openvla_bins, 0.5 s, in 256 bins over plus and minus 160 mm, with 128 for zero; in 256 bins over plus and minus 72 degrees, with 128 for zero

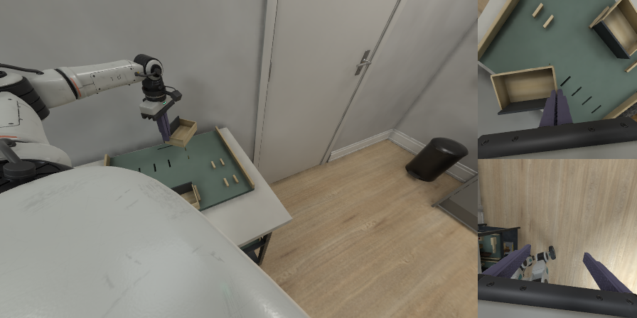R 455 277 63, 0 71 71, 37 65 -66, 128. L -288 -88 692, -9 70 71, -23 68 -70, 3. Base. Head 43 45. Camera 1362, 0 -71 -71

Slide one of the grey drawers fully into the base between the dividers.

128 128 128 128 128 128 255 89 138 60 126 67 78 0 128 128 128 128 128
